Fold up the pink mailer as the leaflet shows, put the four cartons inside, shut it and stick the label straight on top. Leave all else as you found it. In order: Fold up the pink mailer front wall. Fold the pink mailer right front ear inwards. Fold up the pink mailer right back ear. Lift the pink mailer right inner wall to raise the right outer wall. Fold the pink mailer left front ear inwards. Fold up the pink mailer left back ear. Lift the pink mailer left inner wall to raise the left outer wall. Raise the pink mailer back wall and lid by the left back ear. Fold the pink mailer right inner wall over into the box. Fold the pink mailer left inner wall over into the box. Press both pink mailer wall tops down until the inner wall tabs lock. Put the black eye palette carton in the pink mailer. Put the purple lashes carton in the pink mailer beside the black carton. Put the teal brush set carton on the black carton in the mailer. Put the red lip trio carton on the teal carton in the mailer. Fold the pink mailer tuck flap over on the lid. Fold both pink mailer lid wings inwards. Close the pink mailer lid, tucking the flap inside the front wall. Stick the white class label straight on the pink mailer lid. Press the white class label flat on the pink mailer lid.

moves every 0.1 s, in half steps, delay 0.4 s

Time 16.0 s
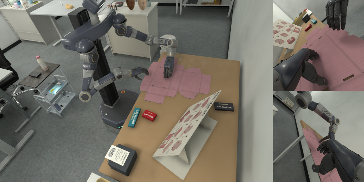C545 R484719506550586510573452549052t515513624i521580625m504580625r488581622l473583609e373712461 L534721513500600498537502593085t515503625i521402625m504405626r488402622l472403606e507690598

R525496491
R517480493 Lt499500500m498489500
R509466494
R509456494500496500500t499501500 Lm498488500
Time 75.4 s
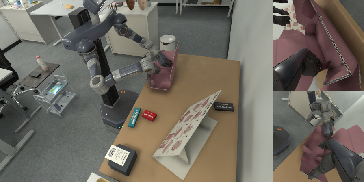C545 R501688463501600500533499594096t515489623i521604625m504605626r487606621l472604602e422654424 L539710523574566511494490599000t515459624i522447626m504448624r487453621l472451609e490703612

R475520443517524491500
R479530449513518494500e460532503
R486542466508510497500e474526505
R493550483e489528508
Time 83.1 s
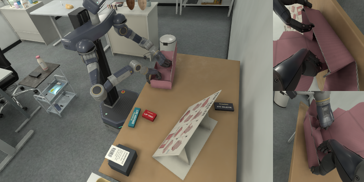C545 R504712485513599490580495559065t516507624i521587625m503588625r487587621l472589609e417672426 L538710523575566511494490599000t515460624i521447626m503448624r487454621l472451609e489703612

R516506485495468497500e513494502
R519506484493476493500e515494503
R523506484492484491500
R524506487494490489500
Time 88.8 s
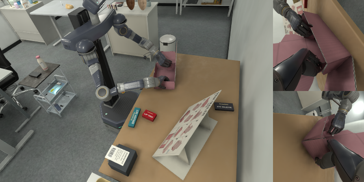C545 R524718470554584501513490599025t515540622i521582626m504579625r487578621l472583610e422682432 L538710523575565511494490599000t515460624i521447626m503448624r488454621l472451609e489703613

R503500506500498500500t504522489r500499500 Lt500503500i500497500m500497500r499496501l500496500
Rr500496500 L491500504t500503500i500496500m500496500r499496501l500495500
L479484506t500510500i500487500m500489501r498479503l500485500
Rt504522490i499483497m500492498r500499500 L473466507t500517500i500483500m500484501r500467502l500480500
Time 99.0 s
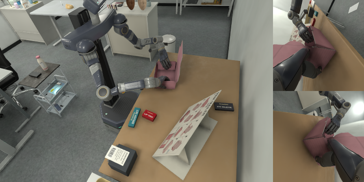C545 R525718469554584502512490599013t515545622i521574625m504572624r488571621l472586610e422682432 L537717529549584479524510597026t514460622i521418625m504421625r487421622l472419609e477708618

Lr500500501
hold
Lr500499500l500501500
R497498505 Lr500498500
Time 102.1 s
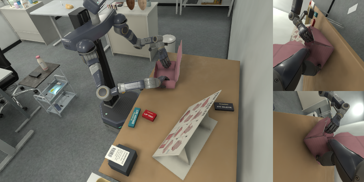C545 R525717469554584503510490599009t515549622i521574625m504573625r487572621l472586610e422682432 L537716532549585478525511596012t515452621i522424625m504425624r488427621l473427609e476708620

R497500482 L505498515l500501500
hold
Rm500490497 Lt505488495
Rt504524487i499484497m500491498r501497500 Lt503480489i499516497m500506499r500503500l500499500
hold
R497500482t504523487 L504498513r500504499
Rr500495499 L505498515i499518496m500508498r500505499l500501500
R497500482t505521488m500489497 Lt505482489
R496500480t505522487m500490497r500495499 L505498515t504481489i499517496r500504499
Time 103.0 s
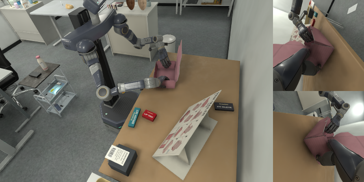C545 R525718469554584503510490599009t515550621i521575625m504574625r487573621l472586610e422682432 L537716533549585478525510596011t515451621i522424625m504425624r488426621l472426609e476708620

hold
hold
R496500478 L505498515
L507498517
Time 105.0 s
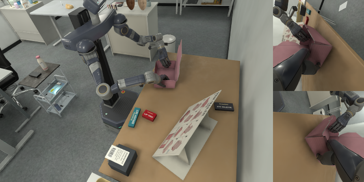C545 R524716468551585490510506599007t516555620i521578625m504576625r488574621l472586610e424675430 L537715534551585491526494596008t516445618i521421625m504423625r488425621l472427609e485702621

R498500478
hold
Rt502514492i500481497m500489498r500496500 Lt502491494i500519497m500508498
R497506482493502497500t501509495i500484498m500491498r500497500 L504504513503496495500t502496497i500516498m500507499r500503500l500499500
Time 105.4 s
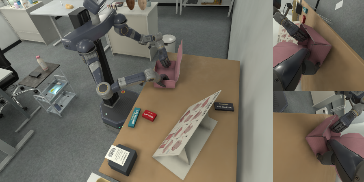C545 R524716467550585484510513599007t516556619i521579625m504576625r488574621l472586610e425673429 L537714534553585497526487596008t516444618i521421625m504423625r488425621l472427609e488699621

R497508482493502495500t501505497i500487498l501501500 L504508513503496493500t501499499i500514498m500506499r500502500
R497510484495504495500t501503499i500488499m501492499r500497499 L504510511501496494500t500502501i500512499m501505500
R497510484497504494500t500501499i500489499m501493499r500498499 L504510509501498494500t500503501i500511499m501504499
R497510484497504494500t500500499l500501500 L504510509503498493500t500504501i500510499r500502500
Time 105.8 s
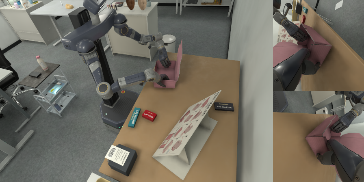C545 R524715467550585484510513599007t516556619i521580625m503577625r488574622l472586610e426673429 L537714534553585497526487596008t516444618i521420625m504422625r487425621l472427609e488699621

R498510488495502495500t500499500i500490499m500493499r500499500 L504510509503498493500t500504502
R498512488495502495500l500501500 L503510508501498494500i500510499
R498514488495502495500i500492499m500494499l500502499 L503512508501498492500t500503501
R498518488495502495500 L503514508501498494500m500504500
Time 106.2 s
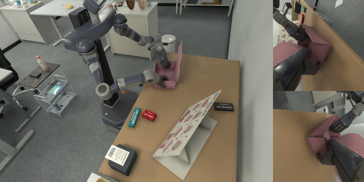C545 R524717467554583483511514598009t516555620i521580625m504578626r487575622l473587610e424675429 L537717534556583497525486596012t516447619i521419626m504421625r487424622l472426609e486701621

R498520490495502495500m501495499 L503518506503498493500r500502499
R498524490495502495500t500499501m501494499r500498500 L503522506502500491500t500501501i500508500
R498526490495500493500 L503526506502500491500
R498526488495500495500m500496499 Lm500502499
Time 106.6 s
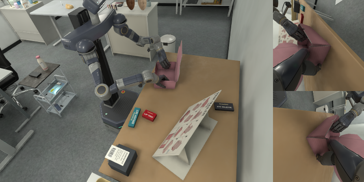C545 R524717468557580482512514598010t516553620i521579625m504577626r487574622l473588610e422676429 L537717534560580497523486596015t516451620i521419625m504422625r487425622l472426609e483703621

Rr500498500 Li500506499
hold
hold
Rr500498500
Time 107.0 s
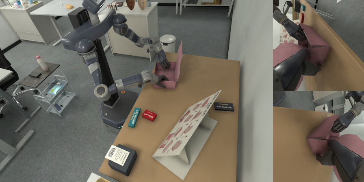C545 R524718468559578481514514598010t516551622i521577625m504574625r487573622l473586610e421678430 L537718533561579496522487597014t516452621i521423626m504424625r487426621l472426609e481705620

hold
R502502500500500500500 L502502500500500500500
hold
hold
hold
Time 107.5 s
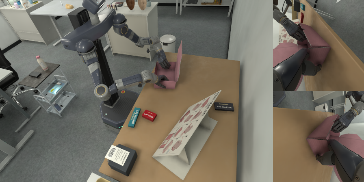C545 R524718468558579480514514598010t516550622i521576625m504574625r487571622l473586610e421678430 L536718533561579497521487597013t516452621i520424625m504425624r487427621l472426609e482705620

Lt500499499
R497504496
R496514489497498496500 L504510509501502494500t500499500
R495524483495498493500 L505518515504504491500
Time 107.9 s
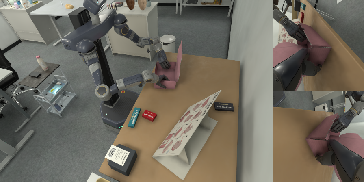C545 R525718469557580481514513598010t516549622i521575625m504574625r487571622l473586610e422677430 L537718532559580498521487597013t516453622i520424625m504425624r487427621l472426609e482705619

R494526481493498495500 L505520515505504493500
hold
hold
hold
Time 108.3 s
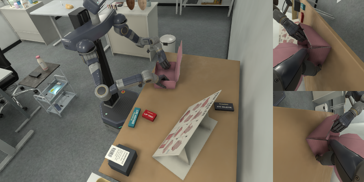C545 R525718469559579481514513598010t516549622i521575625m504574625r487571622l473587610e421678430 L537718533561579497521487597013t516452621i521424625m504425624r487427621l472426609e481705620

R497524482497496494500
Lm500501500
hold
hold
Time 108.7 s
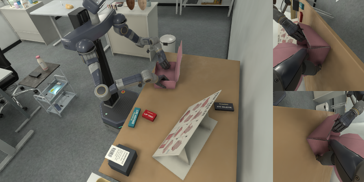C545 R525718468559578479515515598009t516550622i521575625m504573625r487571622l473587610e421678430 L537718533561579499521485597012t516452621i520424625m504425624r487427621l472426609e482705619

Li500504500
hold
hold
hold
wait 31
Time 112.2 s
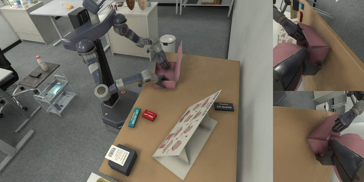C545 R525718468559578479515515598009t516550622i521575625m504573625r487571622l473588609e421678430 L537718533561579499521485597011t516452621i520425625m504426624r487427621l472426609e482705619

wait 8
R495526483496496491500 L506522513500506490500
R495528485496496489500 L506524511499506486500
R496530487496494487500 L504528509499506484500
R496532487495494485500r500498499 L504530509499506484500
Ri500497500m500498500
hold
hold
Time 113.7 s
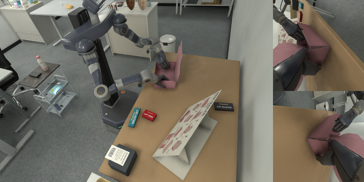C545 R525718468560577478516515598009t516550622i521575625m504573625r487571622l473588609e421678430 L537718533563578499520485597011t516452621i521425625m504426624r487427621l472426609e481705619

Ri500497500 L506530511
hold
R495526485496494491500 L506522511500506490500
R495518485497496492500m500498500 L504516511501504492500
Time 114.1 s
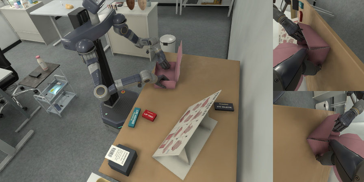C545 R525718468561576478517515597008t516550622i521574625m504573625r487570621l473588609e420679430 L536718533564577499519485597011t516452622i521425625m504426624r487427621l472426609e480706619

R495512485497498494500t500502499 L502508512499502494500
R495506485499498494500e485504497 L500502512499502494500
R495504485t500502499r500499500 L502498512i501504499
R495500483 L503496514499504494500
Ri500496499
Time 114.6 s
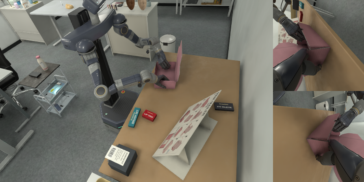C545 R524718468560577477517516597008t516550622i521574625m504573625r487570621l473588609e420679430 L536719533562578499519485597011t516452622i520425625m504426624r487427621l472426609e481706619

R497504482499498496500
R497504482t500501500 Lm500501500
hold
Rm500497499
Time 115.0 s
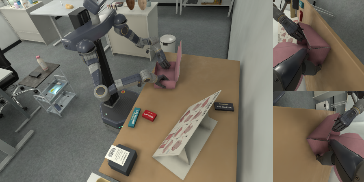C545 R524718468560576477517516597008t516551621i521575625m504573625r487571622l473589609e420678429 L536718533563578500518485597012t516452622i521424625m504425624r487427621l472426609e481706619

hold
hold
hold
hold
R497510484501498496500 L504510509497502496500
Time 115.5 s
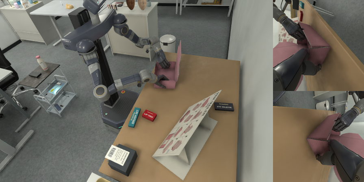C545 R524717468561576476517517597007t516551622i521575625m504573625r487571622l473589609e419678429 L536717534563578500519485597012t516452622i521424625m504425625r487427621l472426609e481706619

R497514484501498494500 L504514509497502492500
R497518484499498492500 L502518510499504492500
R497524484499496492500 L504524509501504492500
R497530484499496492500 L506528509501504492500
R497534484498496490500 L504532509500506490500
hold
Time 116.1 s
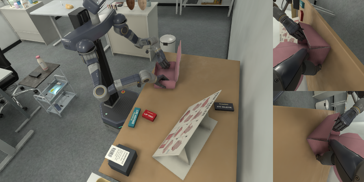C545 R524717468562575476518516597007t516551622i521574625m504573625r487571622l473589609e419678429 L536717533564576499517486598012t516452622i521424625m504425625r487427621l472426609e479707619

hold
hold
Lt500499500
hold
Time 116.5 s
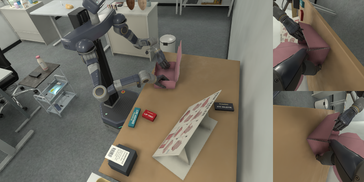C545 R524718468563574476520515597007t516551622i521573625m504572625r487571622l473589609e418680429 L536718533565576499516487598011t516452622i521426625m504426625r487427621l472426609e477708619

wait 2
L506526511t500499499i500504500m500501500
R495524485496494491500 L504520511500506490500
R495516485497496492500 L502512512501504494500
R497508484501496494500i500497500 L502504510497504494500
R496502487507494493500 L502498510491506496500
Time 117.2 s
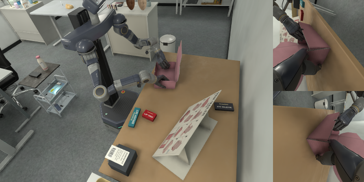C545 R524718468562575476520514597007t516551622i521573625m504572625r487571622l473589609e418679429 L536718533564577499516487598010t516451622i521426625m504426625r487427621l472426609e478708618

R497500484515492493500 L502496510483508497500
R497498484521488494500t500502499 L504494511477512498500
R499498484527484493500i500498500m500498500 L504496511474514501500
R500502488530484495500 L506498509474512501500
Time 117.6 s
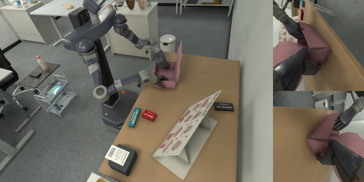C545 R524718468561576477519514597007t516551622i521574625m504573625r487571622l473589609e419679429 L535718533562578500516487598009t516450621i521426625m504427625r487427621l472426609e479708618

R501504492519490494500 L507500507482508499500
Rm500498499 L506500509492504499500
R498502490t500504498
Lt500499500
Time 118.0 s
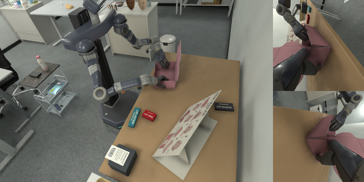C545 R524717468563577492513500599007t516551622i521573625m504572625r487571622l473589609e417684431 L535717533560578485522502598009t516450621i522426625m504426625r487426621l472426609e472709621

R498504488
R498508490 L503506508
R498514490t500504499e498504502 L503512508
R498520490 L503516508
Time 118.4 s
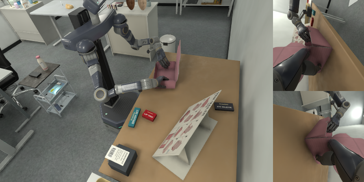C545 R525717468564577500510492599009t516550622i521574625m504573625r487572622l473589609e417686432 L535717533560577478524509597010t516451621i521425625m504426625r487426621l472426609e469711621

R498524490 L503520508
R497528492i500497499 L503522508
R497530492 L501526506
R497534494 L501530506
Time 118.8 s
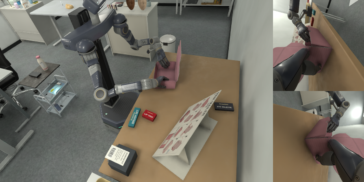C545 R525717468564577500510491599009t516549622i521573625m504572625r487572622l473589609e417686432 L536717533560577478523509597010t516451621i521426625m504426625r487426621l472426609e468711621

R497538494 L503532504
hold
hold
hold
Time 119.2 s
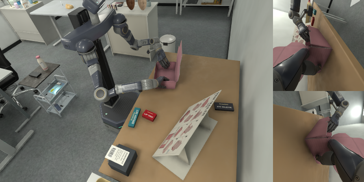C545 R525718468563578501511490599008t516549622i521572624m504572625r487571622l473589609e418685433 L536718533558578478522511597010t516451621i521427625m504426625r487426621l472426609e468711620

hold
R501536494 L507530503
L509532503
R501536496 L508532501
hold
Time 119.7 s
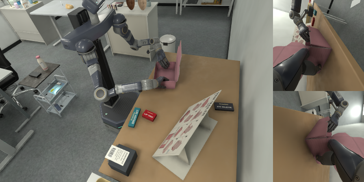C545 R524718469562578501511489599007t515549623i521572624m504571625r487571622l473589609e418686433 L535718533557579477522512597010t515452622i521428625m504427625r487427621l472426609e468711620

R502536498 L508534501
L510534498
hold
R504536497
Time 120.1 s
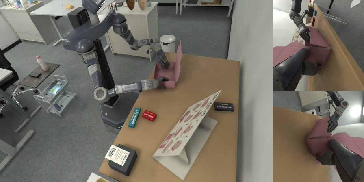C545 R524718469562578501511489599007t515549623i521572624m504571625r487571622l473589609e418686433 L534718533557579477523512597010t515453622i521428625m504427625r487427621l472426609e468711620

hold
hold
R504532499495496497500t501502499r500499500l500501500 L510530498505504493500t500498500i500501500
R504526499496496499500t500501500i500501500r500501500l500501500 L510524498505504495500t500499500i500499500
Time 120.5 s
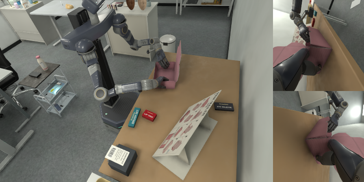C545 R524718469562578502511489599008t515549623i521572624m504571625r487571622l473589609e418686433 L534718533556579476523512596010t515453622i521429625m504427625r487427621l472426609e468711620

R506520499498496498500t500499500i500502500m500502500r500502500 L511518496506502497500t500501500i500498500m500498500r500498500l500498500
R506516501498498500500t500498500i500503500m500503500r500503500l500502499 L511512496504500497500t500502499i500497500m500497500r500497500l500497500
R506510501498498502500t500497500i500504500m500505500r500504500l500504499 L511508496502500500500t500503499i500496500m500495500r500495500l500495500
R507504503498498502500t501486500i500509500m500508500r500508500l500508497 L509502496502500502500t500514501i500492500m500492500r500492500l500492500
